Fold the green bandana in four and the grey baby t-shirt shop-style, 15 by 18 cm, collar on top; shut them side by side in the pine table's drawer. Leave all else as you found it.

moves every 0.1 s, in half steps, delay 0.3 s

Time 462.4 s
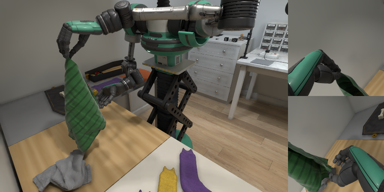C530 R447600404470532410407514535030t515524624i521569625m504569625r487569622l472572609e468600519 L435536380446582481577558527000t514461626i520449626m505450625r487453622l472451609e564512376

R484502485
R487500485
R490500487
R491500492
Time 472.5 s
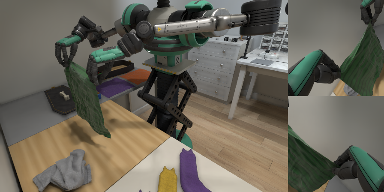C530 R412559422481593468452463421000t512542625i520550625m504550626r487547621l472549610e415554535 L456559376463593495591538515000t514461626i520449626m505450626r487453622l472451609e581516378

hold
hold
R503500506 L504498507500500497500
R507502513504500499500 L509500514
R511502523506500497500 L514500523500500494500
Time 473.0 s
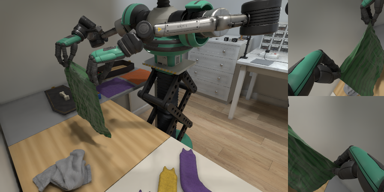C530 R412559422481593468452463421000t512542625i520550625m504550626r487547621l472549610e415554535 L456559376463593495591538515000t514461626i520449626m505450626r487453622l472451609e581516378

R516504530507500496500e499484521 L517502531500500492500e507490504
R520506537508500494500 L521502538501500490500
R523508539511500494500 L523506542503500489500
R524512541511500494500 L526508542503500486500
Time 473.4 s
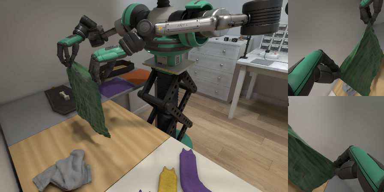C530 R414559424482594470452465420000t512542625i520550625m504551626r487547621l472549610e415554536 L458559379465594495592535515000t514461626i520449626m505450626r487453622l472451609e582516378

R524512538511498494500 L526510542503500486500
R523514539510500493500 L524512541501500487500
R523514539511500491500 L524514541501500487500
R526518542513500493500 L526514542501500487500
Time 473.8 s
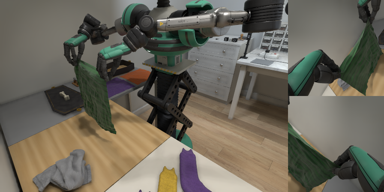C530 R419561433486596476450473418000t512542625i520550625m504551626r487547621l472549610e416551541 L463560388473596496595527515000t514462626i520449626m505450626r487453622l472451609e583515379

R529518542511500494500 L529516545501500487500m500505497
R530522544511500494500 L530520544504500487500e500492503
R530524544511500491500 L530524544504500487500
R526526539511500491500 L526528539501500487500
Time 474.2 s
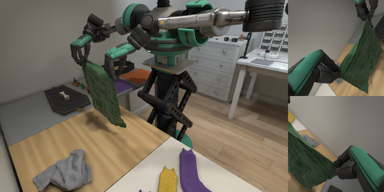C530 R424565441490598484449481416000t512542624i520550625m504551626r487547621l472549610e416549547 L469563396481598497597519516000t514462626i520450626m505449626r487453622l472451609e584515379

R520528531511500494500 L521530532501500487500
R513530518510498496500 L511530520501500490500
R503530506 L503530506501500493500
R490530493 L491532492
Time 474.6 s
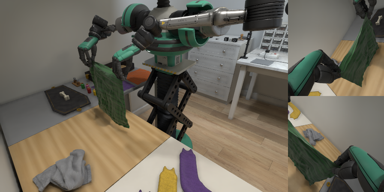C530 R430570449495599491449490415000t512542624i520550626m504551626r487547621l472549610e418547553 L475568405490599498598510516000t514461626i520449626m504449626r487453622l472451609e583514379

R480532483 L482532482500500500500
R472534475499500501500 L473534470
R467534468 L469534466500500503500
R463534466 L466534463500500503500
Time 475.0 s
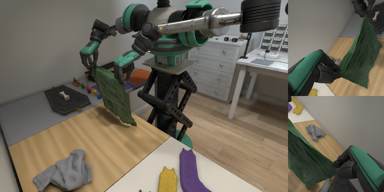C530 R430576450497600494449494414000t512542624i520550626m504551626r487547621l472549610e419547554 L475575405494600499599506516000t514461626i520449626m504449626r487453622l472451609e581514378

R463534466496500501500 L464534465499500504500e470504493
R466534469 L466532466
R469532472497500503500 L470530468499500504500
R470530470497500503500 L472530469499500504500
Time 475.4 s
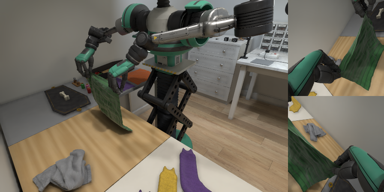C530 R423583444497600494449493414000t512542624i520550626m504551626r487547621l472549610e419552551 L468582399492600500598507516000t514461626i520449626m504449626r487453622l472451609e576516376

R467528470 L472530469499500504500
R469530472496500501500 L470530468499500504500
R469530472496500504500 L470528468499500504500
R469530472 L470528468
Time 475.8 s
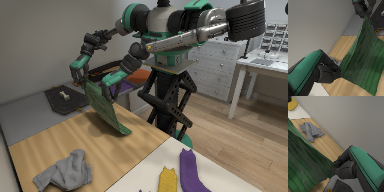C530 R417589438495600492449490414000t512542624i520550626m504551626r487547621l472549610e419556547 L462588393490600499598510516000t514461626i520449626m504449626r487453622l472451609e570518375

R467528470497500503500 L472528469499498504500e475508497
R467526470496500501500e498510479 L470528468
R467526470496500501500e498508479 L470526468499500504500
R466522469494500503500 L467522468497500506500
